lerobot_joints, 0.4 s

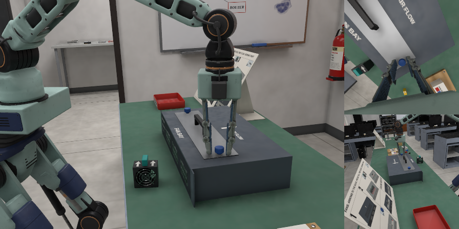R joints 21 54 13 63 -12 65 82, 648 -155 27, 0 0 -100, 100 0 0, 33. Torso joints 355. Camera 657 -832 332, -17 93 -32, 99 16 -4
{"j1.pos": 20.5, "j2.pos": 53.7, "j3.pos": 12.8, "j4.pos": 63.1, "j5.pos": -11.7, "j6.pos": 64.5, "j7.pos": 82.3, "grip.pos": 24, "t1.pos": 355.5}

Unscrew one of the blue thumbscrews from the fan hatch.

{"j1.pos": 15.6, "j2.pos": 53.1, "j3.pos": 3.5, "j4.pos": 63.2, "j5.pos": -3.8, "j6.pos": 63.9, "j7.pos": 123.8, "grip.pos": 24, "t1.pos": 355.6}
